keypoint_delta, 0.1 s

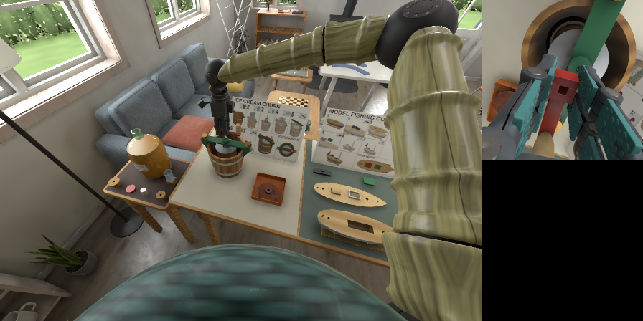R -80 492 608, -1 100 -1, 19 1 98, 23. Base. Head 1 49. Camera 1539, 0 75 66, 100 0 0

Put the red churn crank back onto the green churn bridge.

R517500518505501526500500479 B500500500
